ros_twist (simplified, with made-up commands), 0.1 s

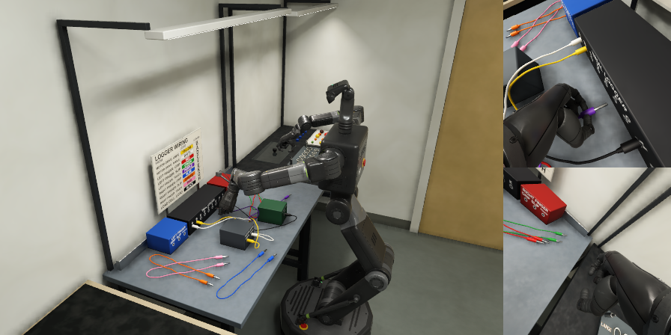R 400 -387 999, 0 0 -100, 100 8 0, 16, tips 17 25 106, 17 69 107, 6 44 74, -10 40 66, -22 39 60. L 557 153 849, 30 -34 -89, -2 -94 35, 0, tips 17 -37 106, 18 -59 107, 6 -45 62, -10 -43 56, -22 -42 51. Base. Camera -294 1739 1947, 36 -83 -43, -92 -39 -1

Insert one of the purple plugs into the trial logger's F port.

right_twist: {linear: {x: 0.000, y: 0.000, z: 0.000}, angular: {x: 0.00, y: 0.00, z: 0.00}}
right_gripper: {position: 0.017}
right_thumb: {thumb_x: 0.000, thumb_y: 0.000, thumb_z: 0.000}
right_index: {index_x: 0.000, index_y: 0.000, index_z: 0.000}
right_middle: {middle_x: 0.000, middle_y: 0.000, middle_z: 0.000}
right_ring: {ring_x: 0.000, ring_y: 0.000, ring_z: 0.000}
right_little: {little_x: 0.000, little_y: 0.000, little_z: 0.000}
left_twist: {linear: {x: 0.036, y: 0.006, z: 0.001}, angular: {x: -0.01, y: 0.07, z: 0.04}}
left_gripper: {position: 0.000}
left_thumb: {thumb_x: 0.000, thumb_y: 0.000, thumb_z: 0.000}
left_index: {index_x: 0.000, index_y: 0.000, index_z: 0.000}
left_middle: {middle_x: 0.000, middle_y: 0.000, middle_z: 0.000}
left_ring: {ring_x: 0.000, ring_y: 0.000, ring_z: 0.000}
left_little: {little_x: 0.000, little_y: 0.000, little_z: 0.000}
cmd_vel: {linear: {x: 0.000, y: 0.000}, angular: {z: 0.00}}
